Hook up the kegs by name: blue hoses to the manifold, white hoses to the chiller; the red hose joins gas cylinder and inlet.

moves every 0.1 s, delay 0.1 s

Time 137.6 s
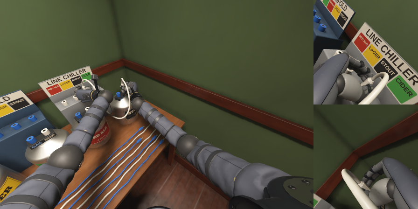C542 R447604407414517548547492588011t516535623i519562625m504560625r490543556l478542551e533611308 L391602397456525586589502545010t515465624i525441626m507440625r490457556l478458551e429597289

hold
hold
R498506501t504542475i498473487m498477487 L500507503499500498500t507454471i493528486m499526485
Rt504542474 Lt508453470i493529486
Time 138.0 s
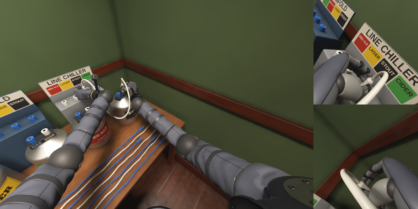C542 R447605407414517548547492588011t517535623i521562625m507560625r490543556l478542551e533611308 L391602397455524586589502546010t515465624i525441626m505440625r490457556l478458551e429597289

R497509502m498476486 L500510504
R497513502 L500514505500501498500m497527485
R496517502 L500517506
R496519503e498500499 L499520506
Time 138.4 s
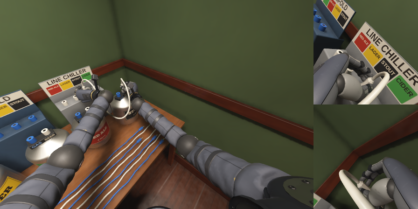C542 R447605407414517548547492588011t517535623i524561625m506560625r490543556l478542551e533611308 L391602397455525586589501546010t516465624i526441626m507440625r490457556l478458551e429597289

R496521505e501499501 L499522507
R496523505t505543473i495474488m498476487e500500501 L499523508497500498500
R496522505e500501499 L498520508
Re499502499
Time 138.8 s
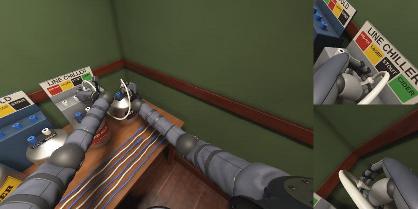C542 R447606408414516548547491588011t519536623i524562626m507561625r490543556l478542551e532610310 L391604398455524586589501546010t516464624i526440627m508439626r490457556l478458551e429596291

R495521505
L498520508
hold
R497512503 L499513505
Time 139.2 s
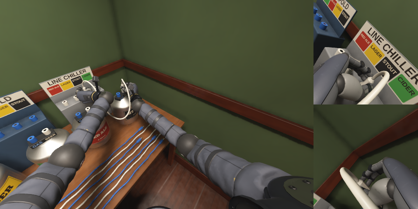C542 R447606409414516548547491588010t520537623i524563626m505560625r490543556l478542551e532610310 L390604398455524586589501546010t516464624i526440627m508439626r490457556l478458551e429596291

R499502501 L499502501
R500496500 L499497501
R500494499 L500495501
R500494499 L500494501
